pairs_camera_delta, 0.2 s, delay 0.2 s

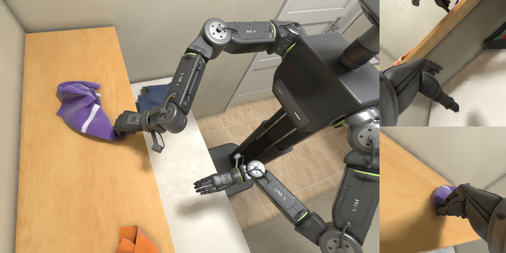R -218 23 585, -47 37 80, -87 -33 -36, 0, tips 13 34 106, 14 47 107, 5 37 62, -8 34 56, -18 33 50. L 62 229 721, -63 48 62, 74 11 66, 81, tips 13 11 103, 18 -89 104, 3 -89 106, -11 -90 102, -23 -88 86. Base. Camera 980, 14 -47 -87

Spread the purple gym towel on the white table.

R: position x=-2 y=+1 z=+2 grip=+1 thumb thumb_x=+8 thumb_y=+48 thumb_z=-31 index index_x=+10 index_y=-43 index_z=-32 middle middle_x=+0 middle_y=+0 middle_z=-3 ring ring_x=+0 ring_y=+0 ring_z=-3 little little_x=+0 little_y=+0 little_z=-2 | L: position x=+0 y=+0 z=+0 thumb thumb_x=+0 thumb_y=+0 thumb_z=+0 index index_x=+0 index_y=+0 index_z=+0 middle middle_x=+0 middle_y=+0 middle_z=+0 ring ring_x=+0 ring_y=+0 ring_z=+0 little little_x=+0 little_y=+0 little_z=+0 | base forward=+0 left=+0 turn_left=+0.0
